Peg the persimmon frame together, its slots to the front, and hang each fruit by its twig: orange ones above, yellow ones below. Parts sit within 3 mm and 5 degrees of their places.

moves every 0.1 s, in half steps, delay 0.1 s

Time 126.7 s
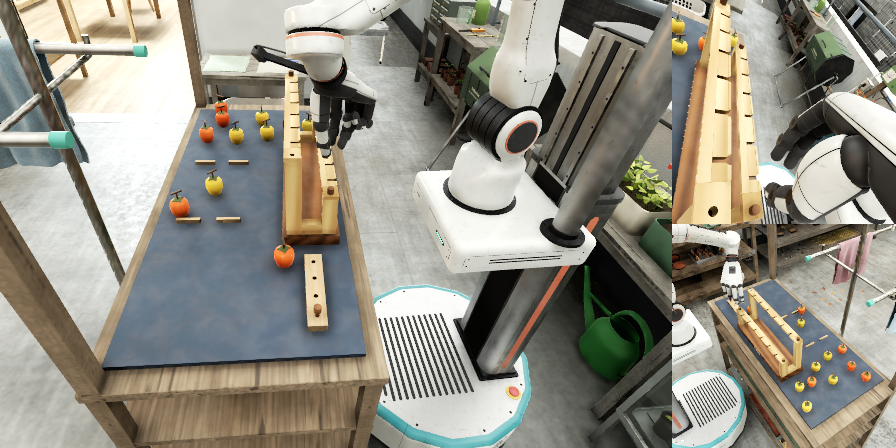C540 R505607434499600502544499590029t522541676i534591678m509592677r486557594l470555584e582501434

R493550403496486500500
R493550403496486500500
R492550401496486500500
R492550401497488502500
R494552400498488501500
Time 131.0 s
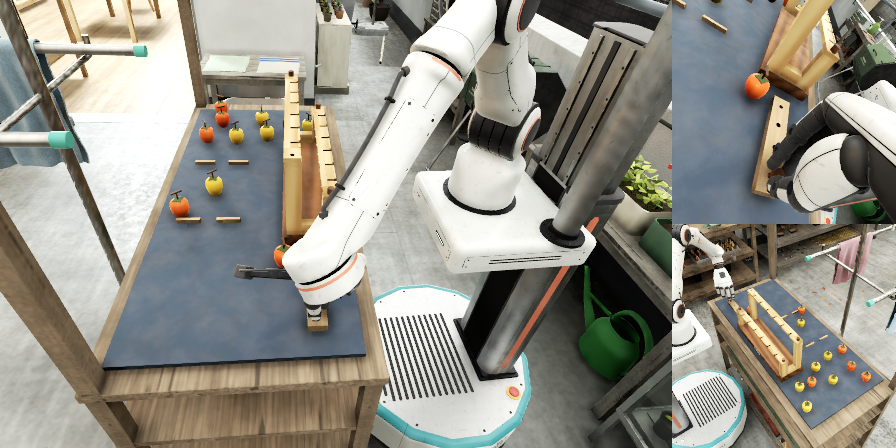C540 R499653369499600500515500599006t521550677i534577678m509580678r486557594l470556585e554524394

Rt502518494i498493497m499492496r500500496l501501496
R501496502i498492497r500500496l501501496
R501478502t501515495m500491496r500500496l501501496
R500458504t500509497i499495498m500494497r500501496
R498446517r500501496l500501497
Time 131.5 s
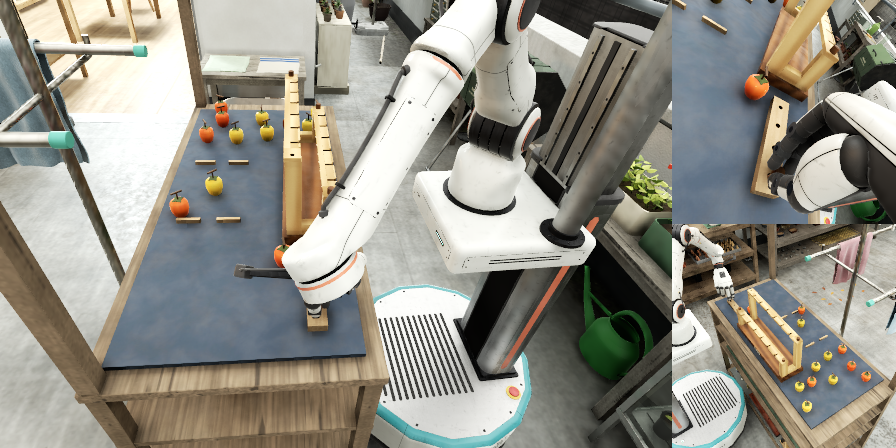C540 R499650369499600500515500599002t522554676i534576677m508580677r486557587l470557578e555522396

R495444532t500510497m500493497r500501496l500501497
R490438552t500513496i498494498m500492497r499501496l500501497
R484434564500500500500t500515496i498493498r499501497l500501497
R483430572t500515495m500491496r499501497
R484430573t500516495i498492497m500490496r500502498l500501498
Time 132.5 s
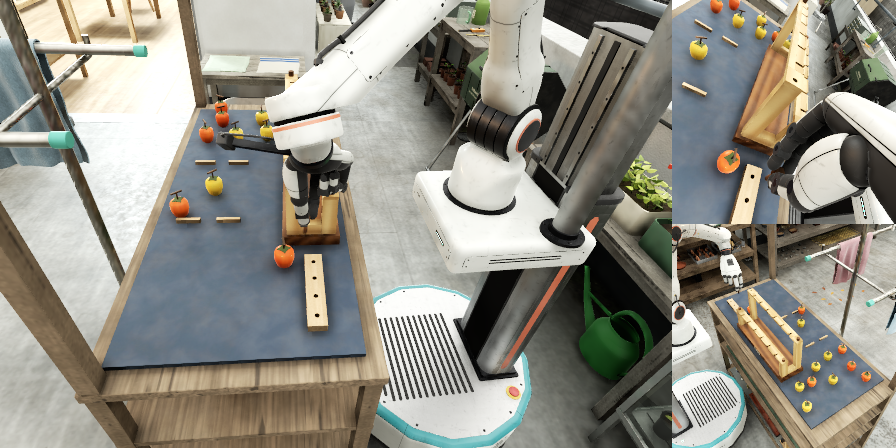C540 R491614400500600498515502599002t522554676i534576678m509580678r486560580l469559572e569505422

R482430574
R482430574
R483432572
R486434568
R486442561
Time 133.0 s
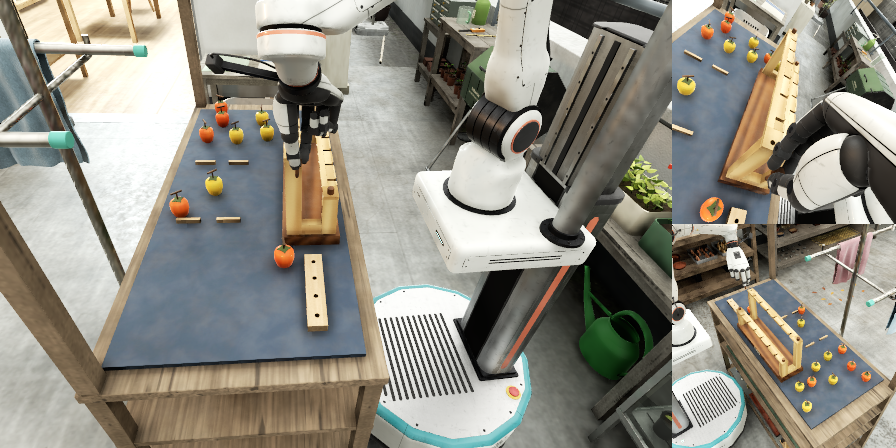C540 R486595420500600498515502599002t522554676i534576678m509580678r486560580l469559572e577502431

R487460551
R491482537
R495504524m499489495r499501499
R498520513
R500516504
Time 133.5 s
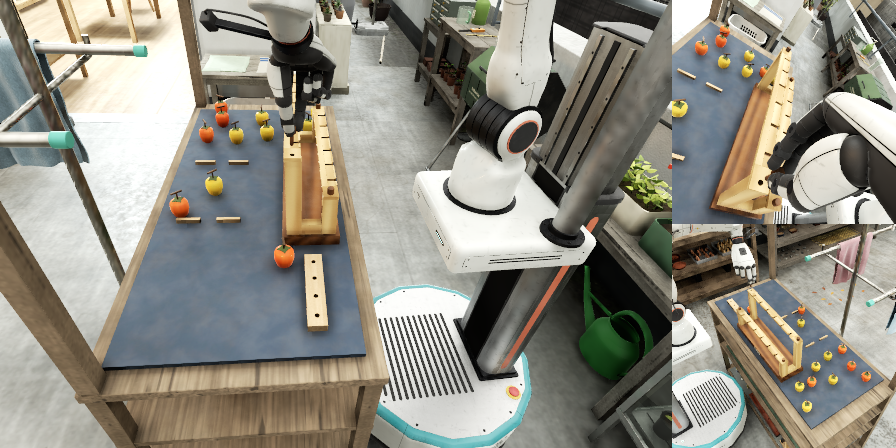C540 R484589430500600499515501599002t522554676i534576678m509580678r486560579l469559572e578502432

R501506502
hold
hold
R503500498
R506504494
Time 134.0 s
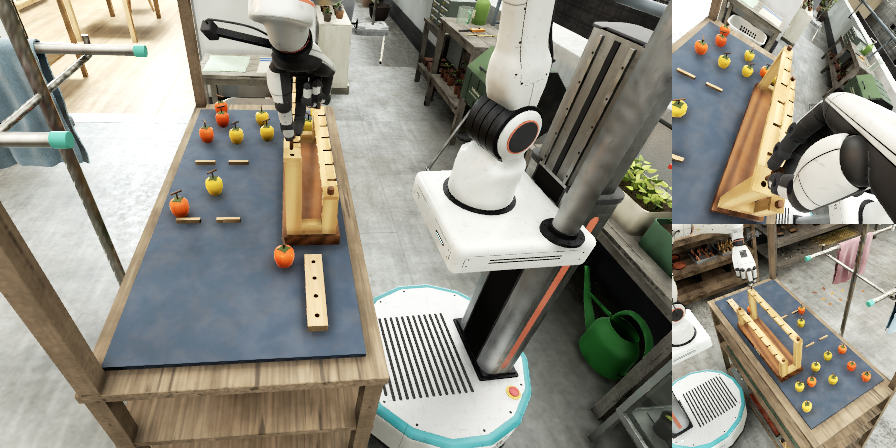C540 R484591430499600499515501599002t522554676i534576678m509580678r485561579l469559572e578502432

R506506494
R503508498
R500512500
R501514502
R502514503
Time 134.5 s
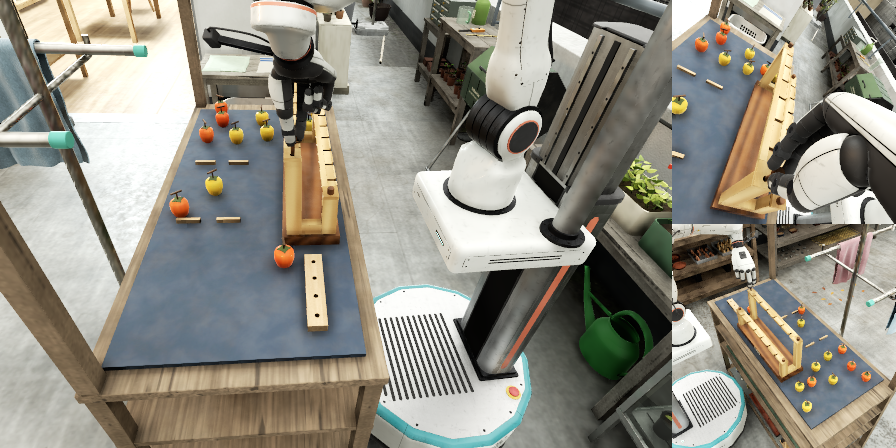C540 R484594429500600499515501599002t522554676i534576678m509580678r485561579l469559572e577502432

R505512504
R504514502
R501516502
R500520500
R500522500
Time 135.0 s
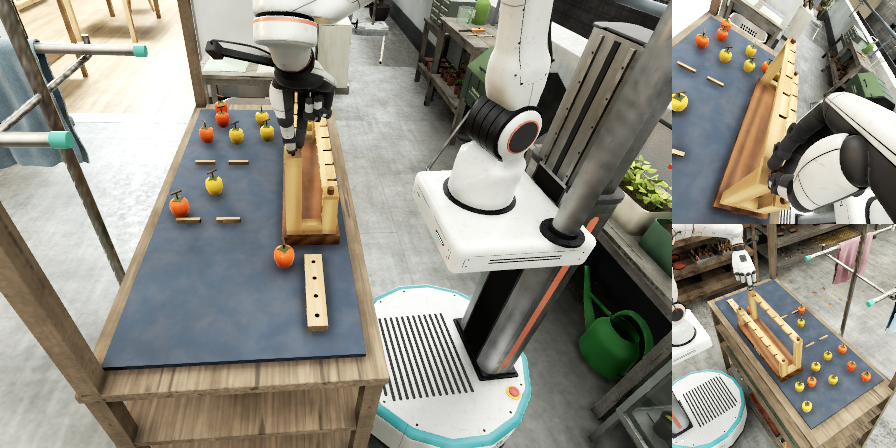C540 R484599429500600499515501599002t522554676i534576678m509580678r485561579l469559572e576502431

hold
R503502501t499515495i498493498r500501500
hold
hold
Rt499508497i499497498m500494497
Rt500501500i500500499m500499500r500499500
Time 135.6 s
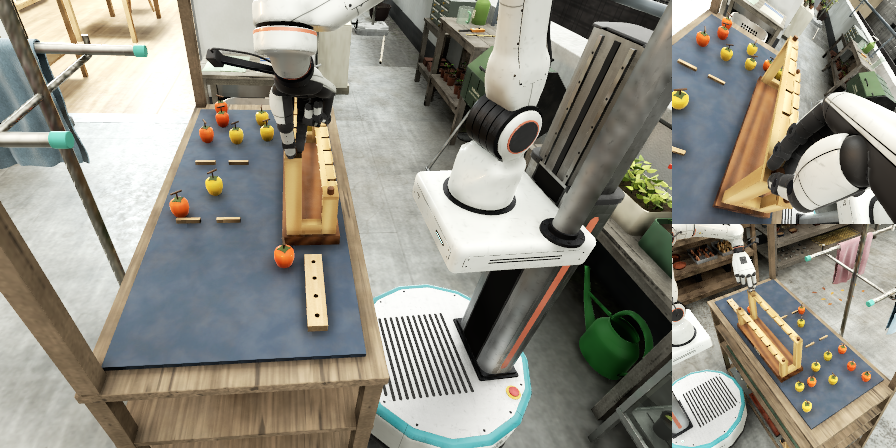C540 R484601429499600500515501599002t522554676i533576678m509579678r486561579l469559572e575502431

Rt500499500i500501500m500501500
Rt500499500i500502500m500502500
Rt500499500i500502500m500502500
Rt500498500i500503500m500503500
Rt500491500i501512501m500509500r500499505l501498505
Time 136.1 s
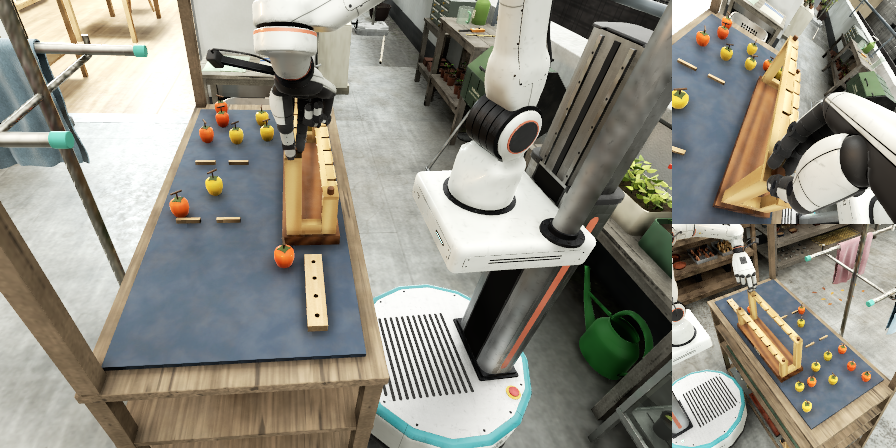C540 R484601429499600499515501599008t522551676i534579678m509582678r486560579l469559572e575502431

Rt500488500i500514500m500513500r500498505l500498504
Rt500492500i500516500m500509500r500498510l501497508
Rt499498500i499511499m500502500l501499504
Ri500504500r500499506
Ri500498500r500500503l500500502
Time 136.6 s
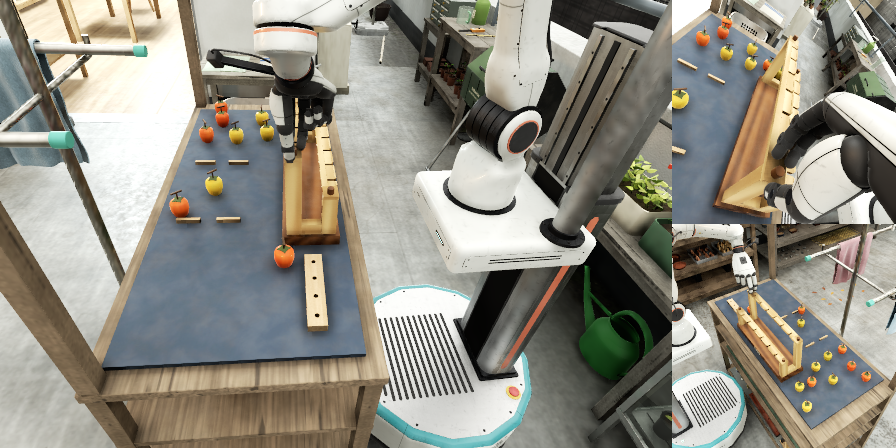C540 R485601429499600499515501599032t521541676i533597677m509593678r486558590l469556580e575502431

R501490502i500495501m500499500r500500503
R499474503l500500502
R496462514500496500500i500497500l501500502
R494462531500492500500l501500502
R490464552500488500500l501500502
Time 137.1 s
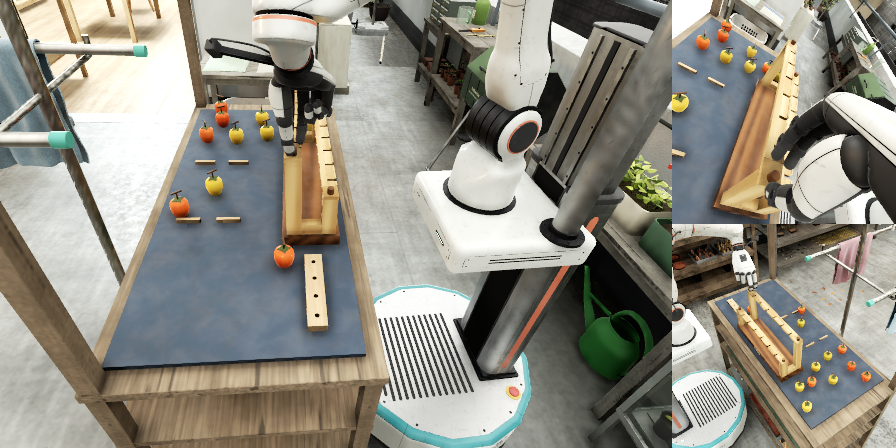C540 R484595431500600499513501599029t521541677i533592678m509591678r486557593l469556583e578502433

R486466568500484500500l500499502
R483472572500482500500
R486474568501484502500
R489480554501488502500
R492484539501490502500
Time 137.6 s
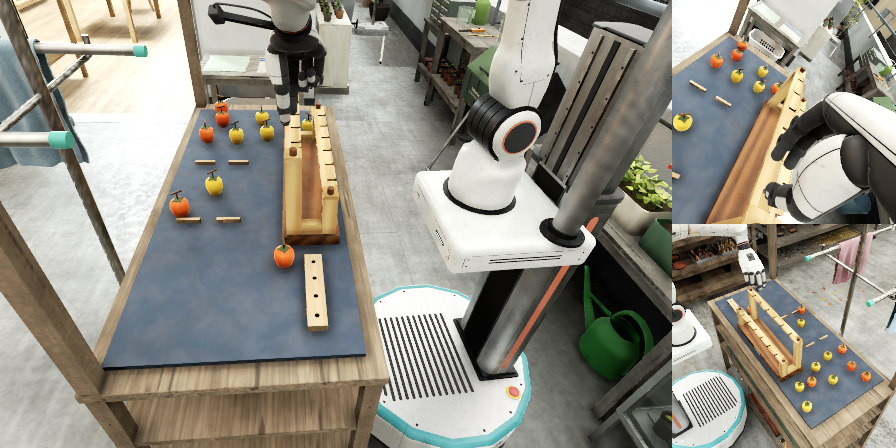C540 R480587448500600499498501600028t521541677i534592678m509591678r486557593l469555585e584500437

R495490524
R500496509503498501500
hold
hold
hold
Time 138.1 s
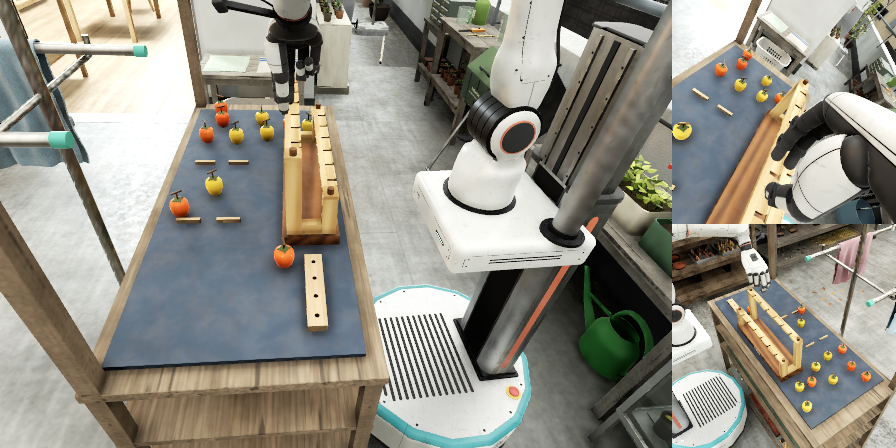C540 R479586452500600499494501600028t521541677i534592678m509591678r486557593l469555585e585500437

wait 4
Rt500498500i500503501
Rt500486503i499517504m499489492
Rt500467503i495532503m498474467
Rt501457501i492545499m499472445
Rt501459496i493538495m500484442
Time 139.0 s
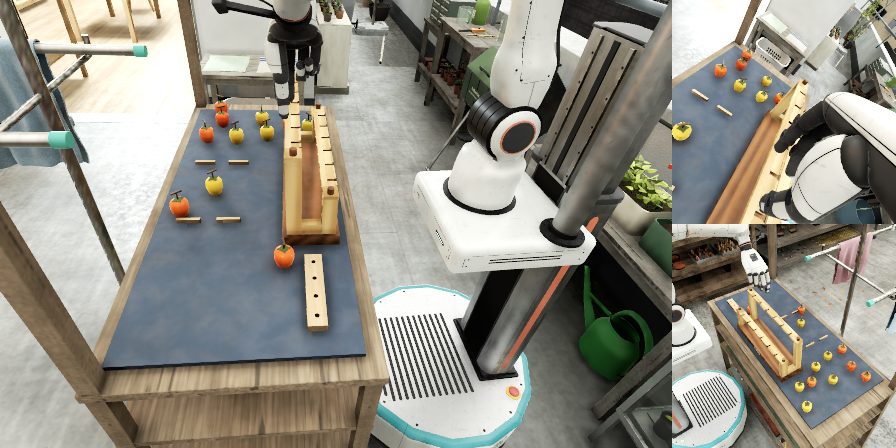C540 R479586452500600500494500600062t521511680i529625682m507565643r486557593l469555585e585500437

Rt500473495i496521496m501499467
Ri495509497m502500484
Rt500495499m501500494
Ri497502499
Rm500500499
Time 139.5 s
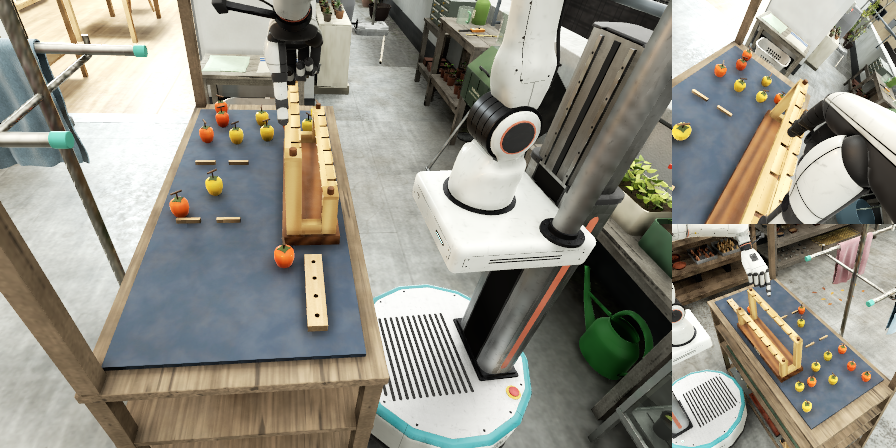C540 R479586452500600500494500600099t522484675i522648676m509562605r486557593l469555585e585500437

Rt500502501i500493502
R495502512500496500500t500507502i500487502
R489506525500494500500t500512501i500483501
R480510541498490501500t500514501i500488500
R473512554498486501500i500490500
R470516565500484500500i500488500
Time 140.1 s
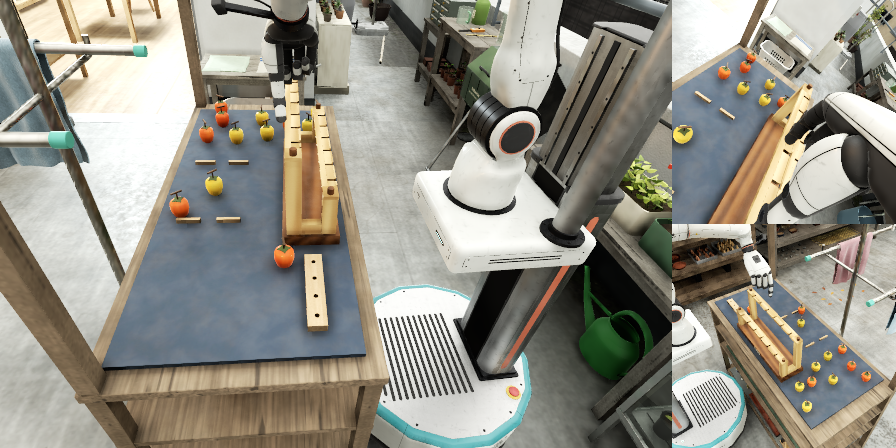C540 R475588459500600499488501599076t522499679i522630678m509562606r486557593l469555585e584501438

R468518573501482502500t500503498i500488500
R467520576501480502500t500508500i500489500
R468520578502480503500t500511500i500488490
R470522577502480503500t499511500i500488485
R472522576502482503500t500510500i502489480
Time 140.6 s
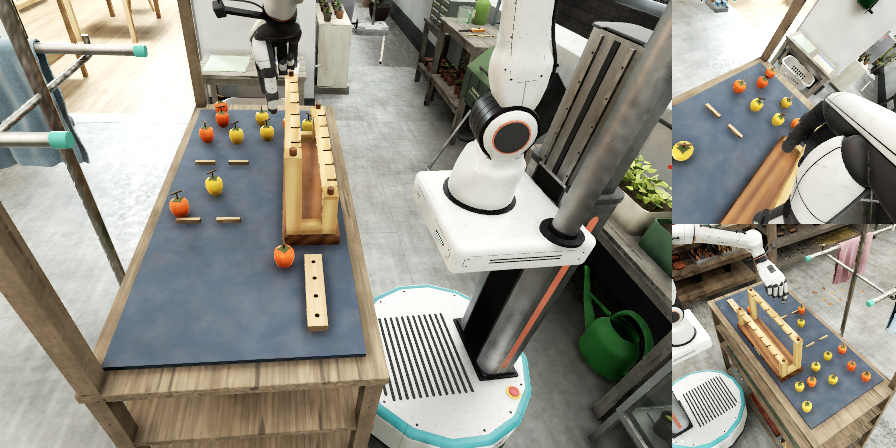C540 R466593479501600499471502596054t522509677i522608673m509562606r486557593l469555585e578501440

R473522578502482503500t500509499i502490488
R474524577502480503500t500510494i502490494
R475524578502480503500t500511486i501491499
R477526577502480503500t502512479
R478526579502480503500t502511484i501495500
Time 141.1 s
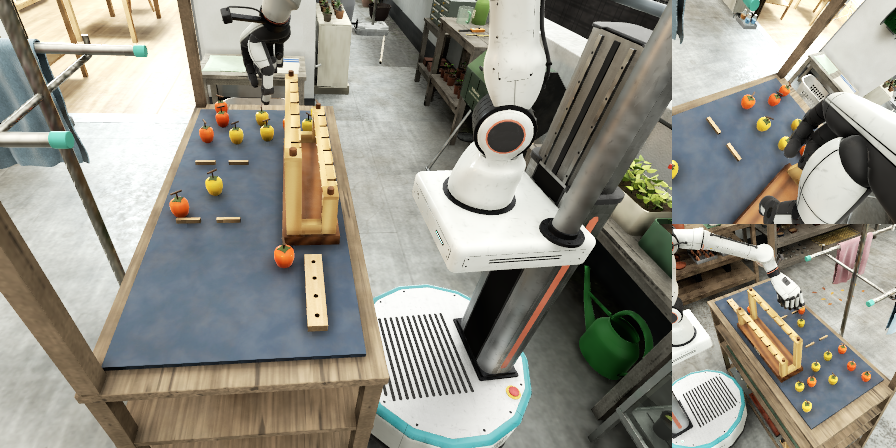C540 R458600500501600499453501588028t522527667i524593657m509562606r486557593l469555585e570503446

R480526578502482503500t501510492
R481526580502482503500t501508498
R483528579502480503500t501506499
R484528578502480503500t501504500
R486530577501482502500t500503500
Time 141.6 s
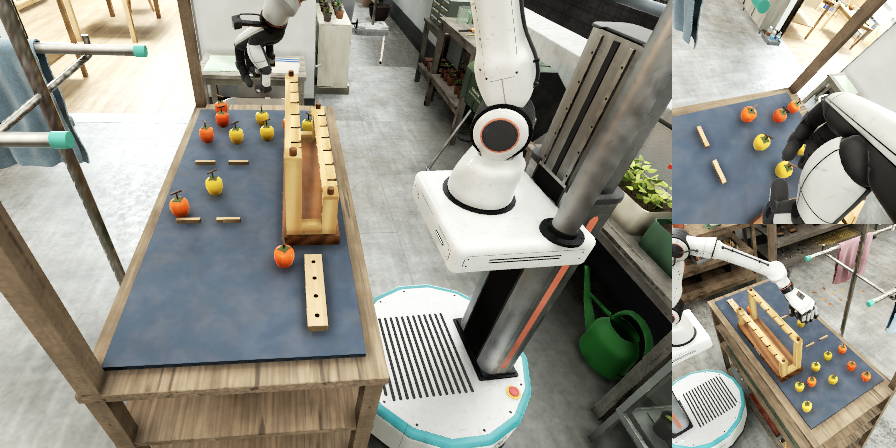C540 R452608521500600499437501578013t524541655i525589657m509562606r486557593l469555585e561508456

R487530579502482503500t500503500
R489530578502482503500t500501499i500497499m500500499
R491530577502482503500i500499500m500501500
R491532574502482503500t500501499i500498499m500500499
R494532575502482503500t500501500i500501500m500500501
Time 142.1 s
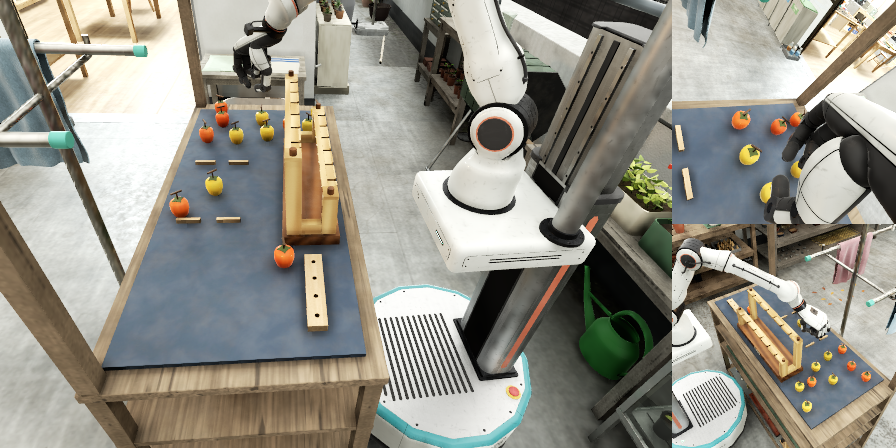C540 R448617542500600499424501565010t524543654i525588657m509562605r486557593l469555585e553516470

R494532575501482502500
R494532575501482502500t500501501
R496534574501480502500
R498534574500480504500
R499536576500482504500
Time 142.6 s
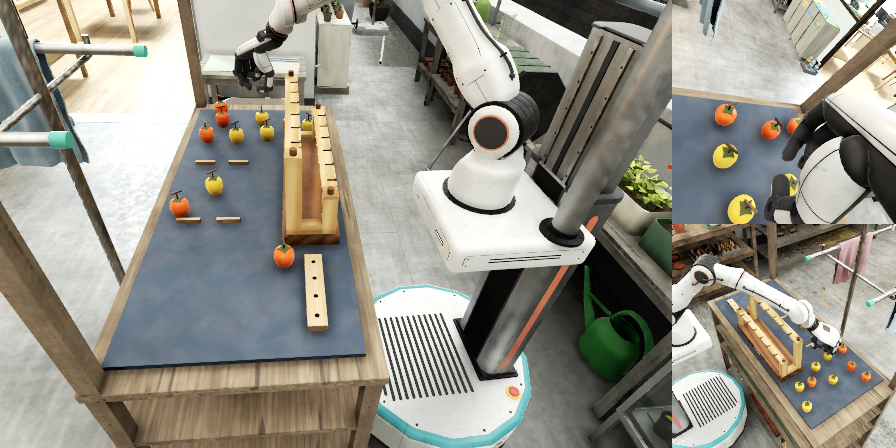C540 R446627563501600499414501550009t525545655i525589656m509562606r486557593l469555585e547530485

R500536573501482502500
R501536571501482502500
R501536559502486503500
R502538545500490504500
R500532525499494503500
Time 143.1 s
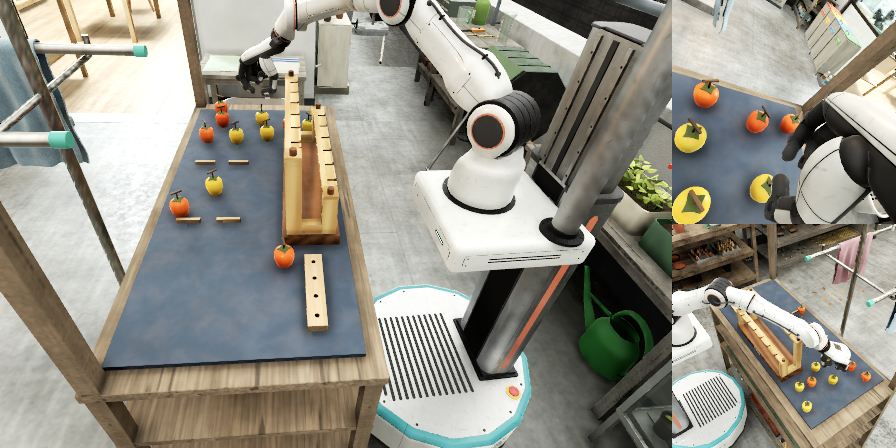C540 R446637581500600499407500536009t525545655i525589656m509562606r486557593l469555585e543549499

R501528511501496502500
R501514502
hold
R502496499
hold
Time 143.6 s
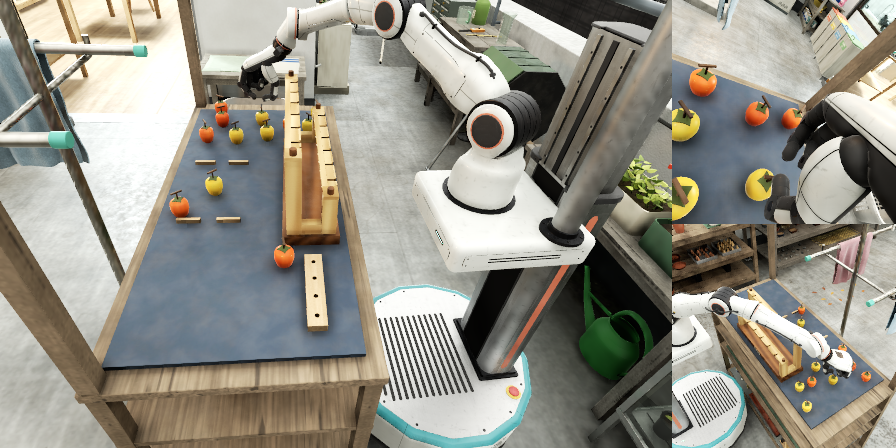C540 R445642584499600499406500533009t525545655i525589656m509562606r486557593l469555585e543552501

hold
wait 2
R502494496
hold
hold
R501498497
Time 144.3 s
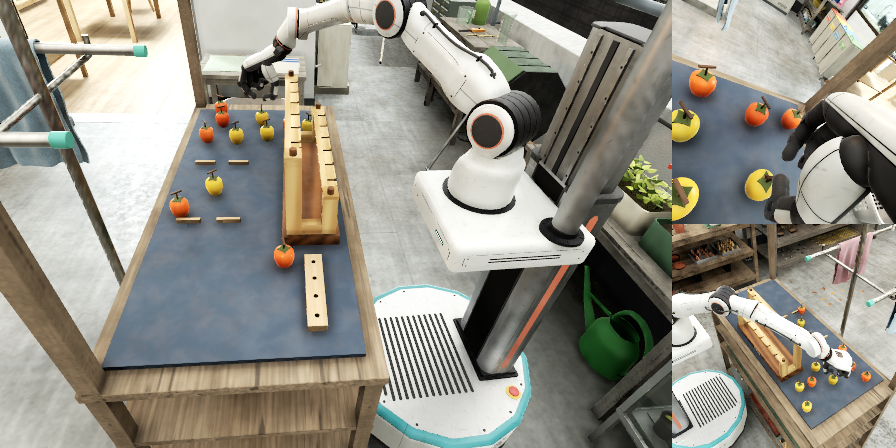C540 R445642584499600499406499534009t525545655i525589656m509562606r486557593l469555585e543552501

hold
R503502498t500501500i500499500
R507516501t500504498i500496498m500500498r500500499l501501499
R507528501t500501500i500499500m500500499r500500501l501500500
R504528500t500504498i500496498m500500498r500500498l501501498
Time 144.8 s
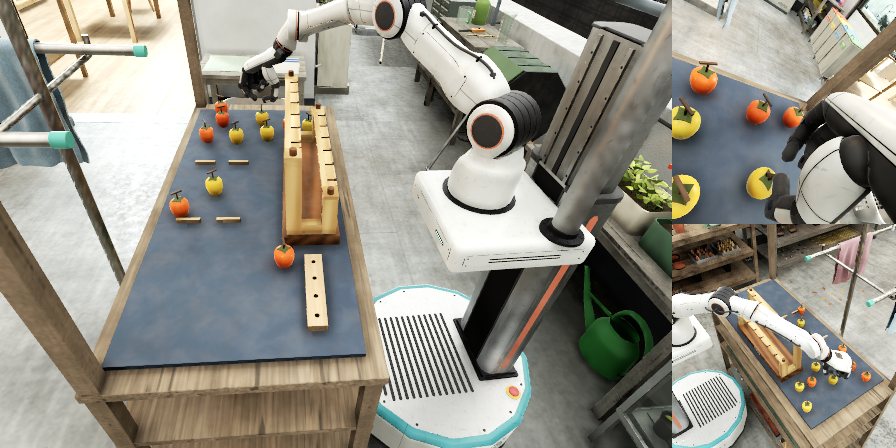C540 R446646584499600499406500534005t525547654i525586656m509562604r486557593l470556584e542553502

R502520499t500499501i500500501m500500501r500500501l500500501
R502510499t500501500i500498500r500499500l500500499
Rt500499501i500501501r500500501l500500501
hold
hold
Rt500504500i500496500
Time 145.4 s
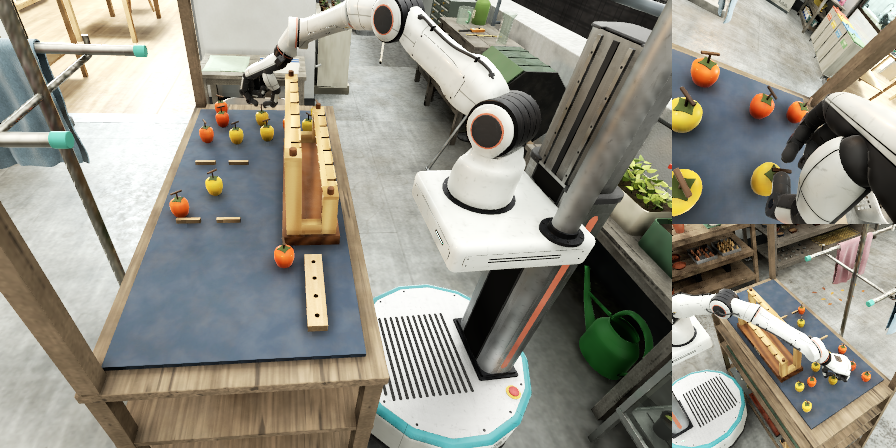C540 R446649584499600499406499534005t525547654i525586656m509562605r486557594l470556584e542555502

Rt500505500
Ri500495500
Rt500503500i501495500
Rt500503500i501495500
Ri501495500
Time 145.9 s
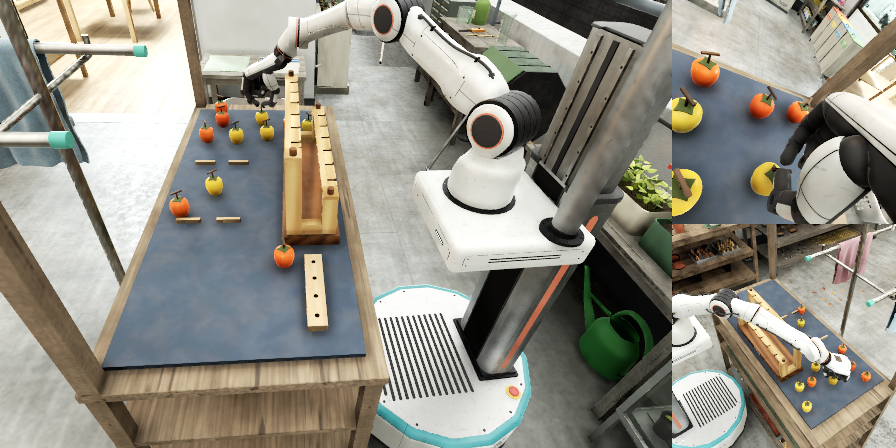C540 R446649584499600499406499534000t525553655i526580657m509562605r486557594l470556584e542555502

Rt500503500i500495500
Rt500504500i500495500
Rt500500499i500499499
Rt500501498i500498498m500500499r500500499l500500499
Rt500503498i501496497m500500495r500500496l501500496
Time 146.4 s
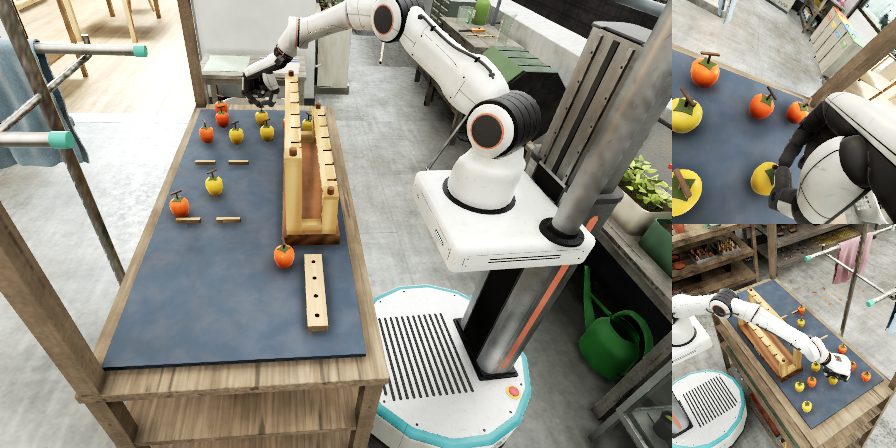C540 R446649584499600499406499534000t525555654i526576656m509562605r486557593l470556584e542555502

Rt500502499i500498499
Rt500503499i500497498m500500495r500500496l501501496
Rt501504499i501496498m500500496r500500496l501501496
Ri501495498m500500496r500500496
Rt501505498m500500496r500501496l500501497
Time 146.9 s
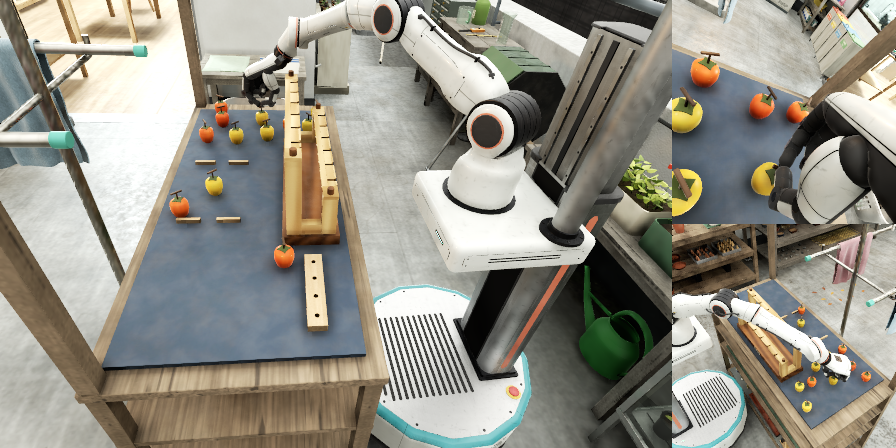C540 R446649584499600499406499534000t525555654i527576656m509562597r486557587l470557578e542555502

R503494498m500500496r500501496l500501497
R503488498i501494497m500500496r500501496l500501497
R502478499t500506498m500500496r499501496l500501497
R501472497
R501470497m500501497r499502498l500501498
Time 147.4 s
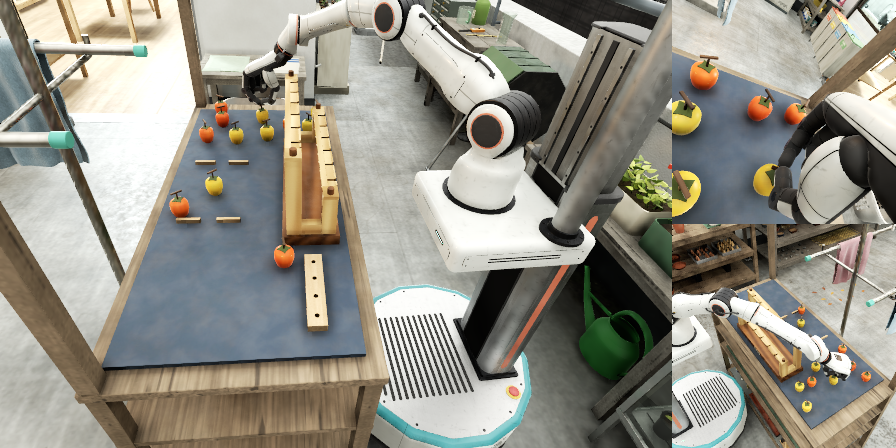C540 R446645584499600499406499534000t525555655i527576657m509562591r486558581l469559573e543553502

R502470499
R502474499
R502484499m500501499r500502499
hold
hold
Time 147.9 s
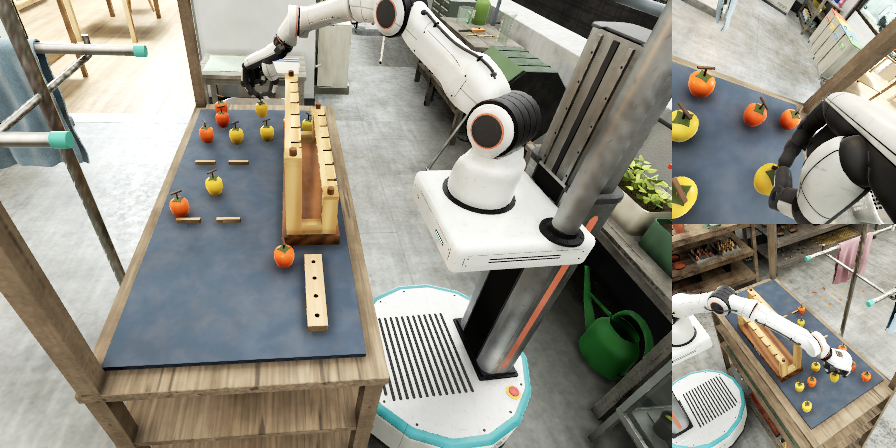C540 R446641584499600499406499534000t525556655i526576657m509564589r486561580l469559572e543551501

hold
R519484494504494500500
R537470488508488498500
R558454481510482497500
R572450473513478495500
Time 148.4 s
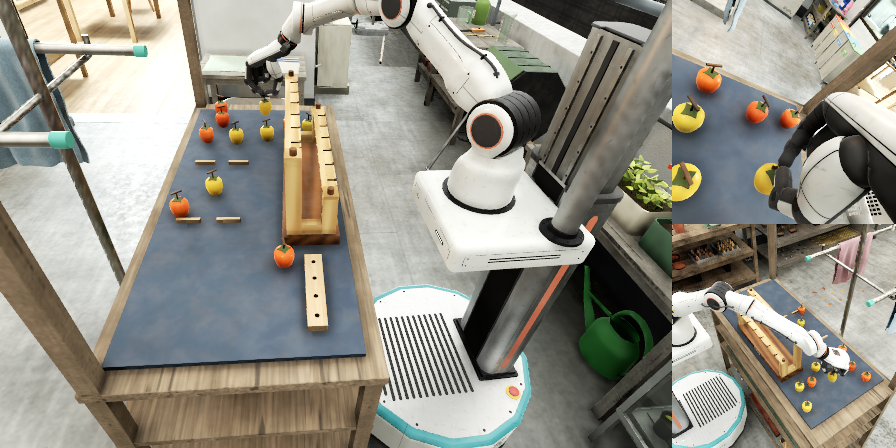C540 R453636582500600505403499526000t525556655i526576657m509564589r486561580l469559572e547542498

R582450467518478495500
R590454460519480494500
R592462455518482492500
R593466454514486492500
R592468455505490493500
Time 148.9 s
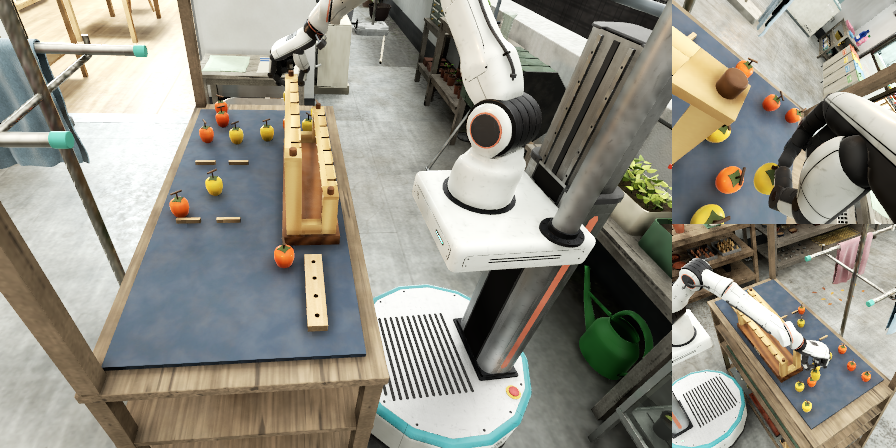C540 R477625573502597523400500509000t524556655i526576657m509564589r486561580l469559572e563519484

R592468455493492492500
R592470455482494492500
R590470456472496495500
R586472449468498495500
R578478440465498495500
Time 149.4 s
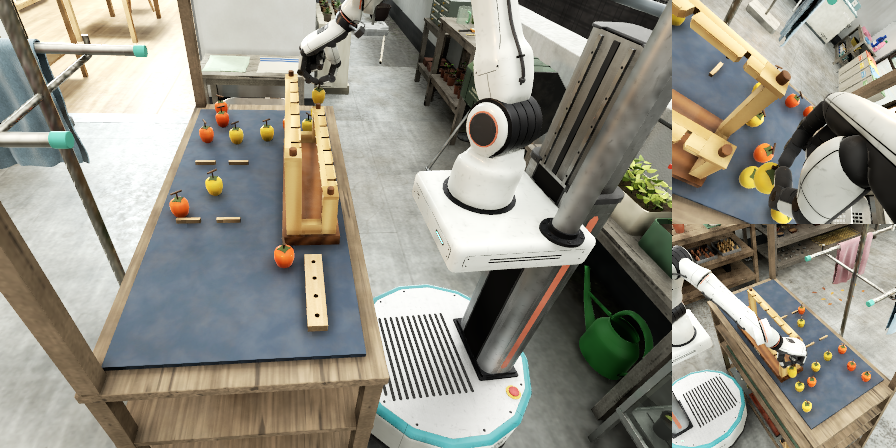C540 R501617561504600509400504503000t524556655i526576657m509564589r486561580l469559572e575510475

R558490424470494496500
R541498410477490497500
R523506399486492499500
R508514397491498500500
R504522397495504503500
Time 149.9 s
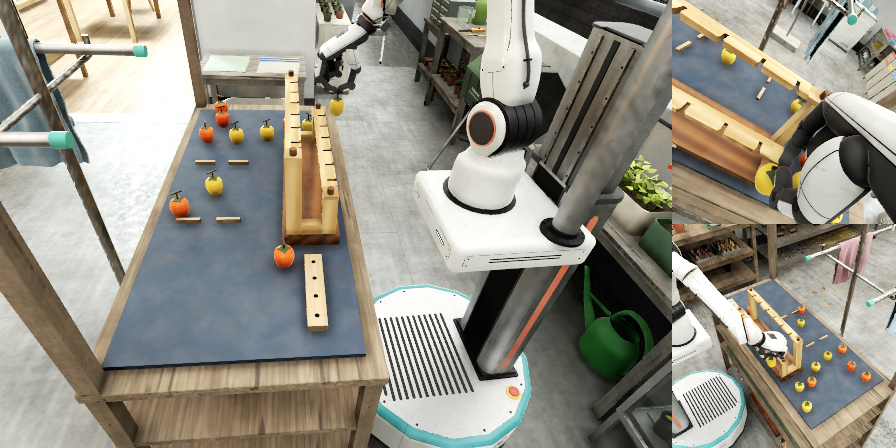C540 R511617536504600493400504497000t524556655i526576657m509564589r486561580l469559572e581505465

R502526402496508505500
R502530418498510504500
R500534440499510503500
R501536465499508503500
R501532486
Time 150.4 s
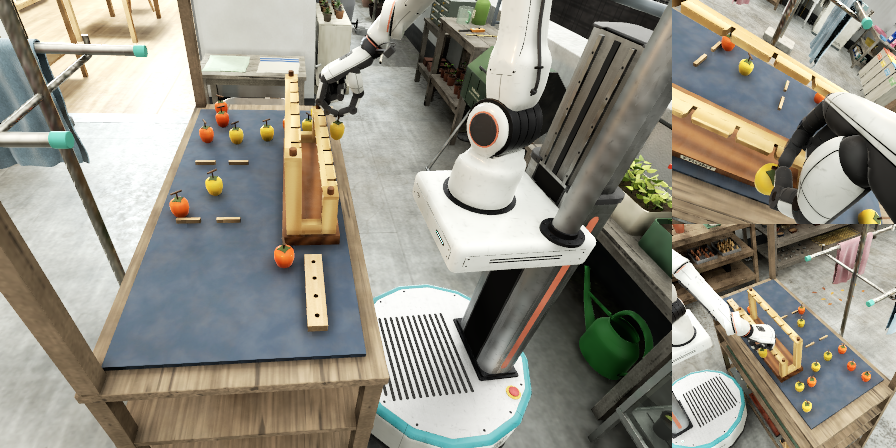C540 R511626517500600492400500506000t524556655i527576657m509564589r486561580l469559572e586502454

R502520495
R501506497
hold
hold
R500498500
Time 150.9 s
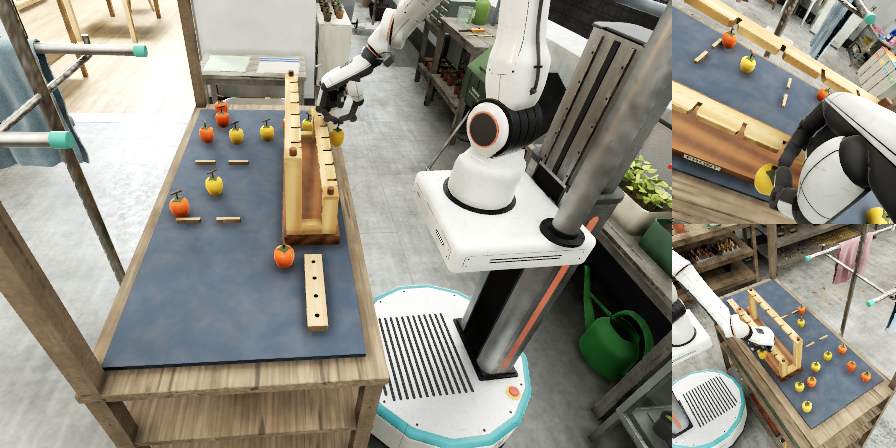C540 R511629516500600492400500506000t524556655i526576657m509564589r486561580l469559572e585502455

hold
R498500501
hold
hold
hold
R480500497496500500500
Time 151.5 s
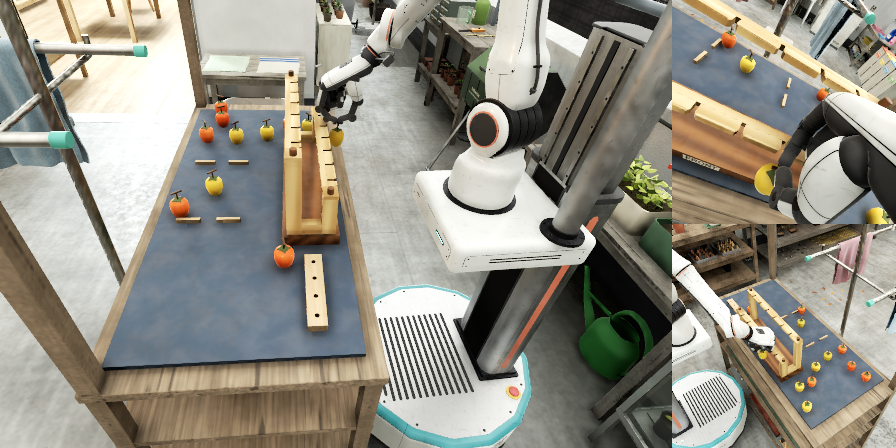C540 R511629517500600492400500506000t524556655i527576657m509564589r486561580l469559572e585502455

R463500496494498501500
R457500497496498500500
R460500495
R470504496
R482508496
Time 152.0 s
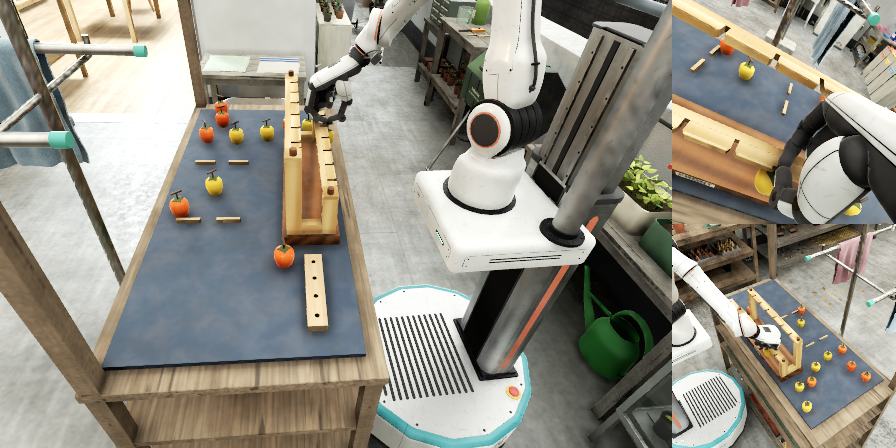C540 R501630516500599488400501505000t524556655i526576657m509564589r486561580l469559572e580504460

hold
R497500499
hold
hold
R502498499
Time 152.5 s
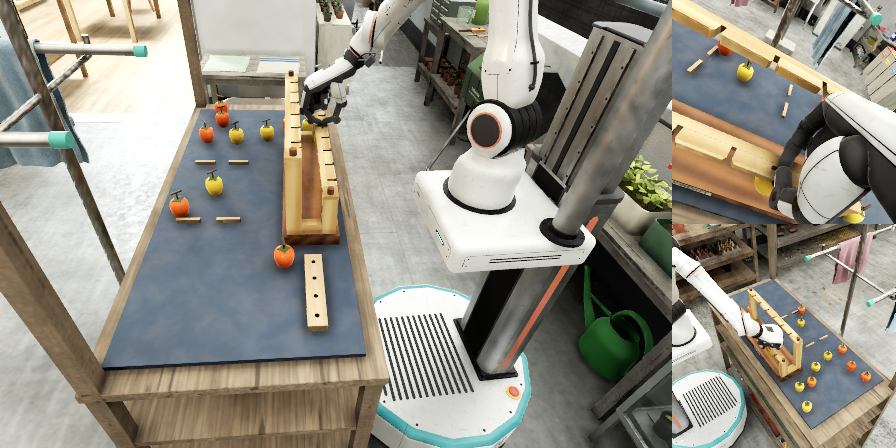C540 R499631515500599488400500505000t524556655i527576657m509564589r486561580l469559572e579504461

hold
R502498499
R503498498
hold
hold
Rt502506497
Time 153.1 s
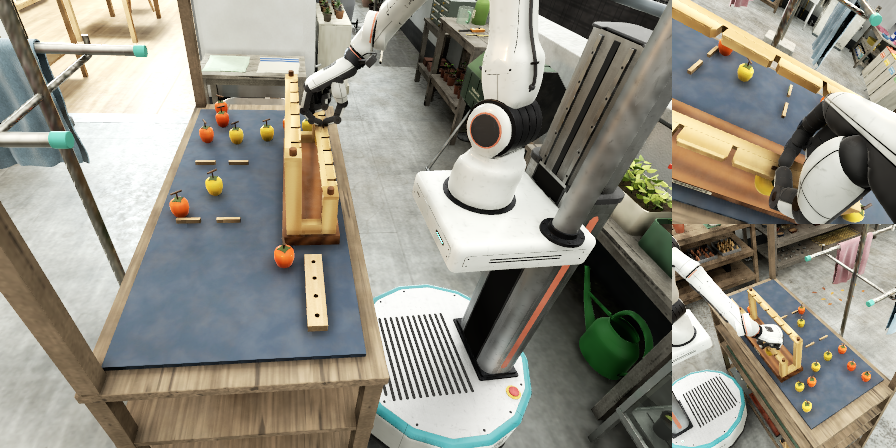C540 R500631515500599488400500505000t524556655i526576657m509564589r486561580l469559572e579504460

hold
Rt501503498i501497498
Rt499500500i500500501
Rt500499500i500501500
Rt500498500i500502500
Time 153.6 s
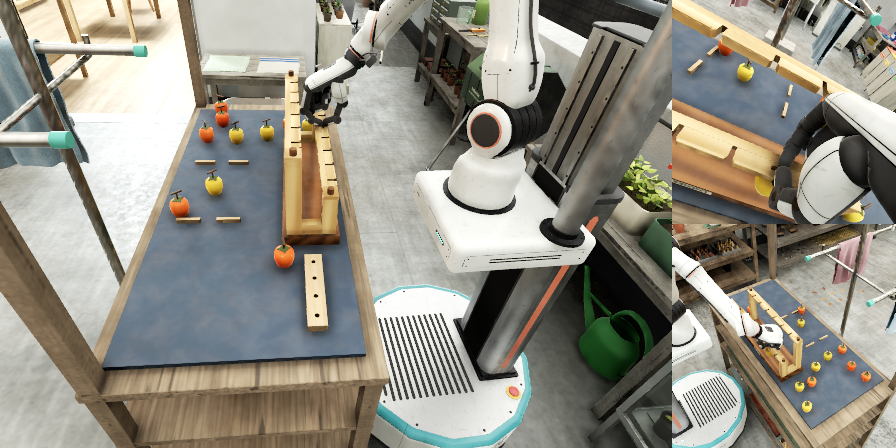C540 R500631515500599488400500505000t524555655i527576657m509564589r486561580l469559572e579504460

Rt500496500i499505499m500499503r500499502l500499502
Rt500491500i498510500m500499508r500500505
Rt500491500i498511500m500497510r500499506l501497507
Rm500497507r500495506l501498505
Rm500498506r500496506l502497505
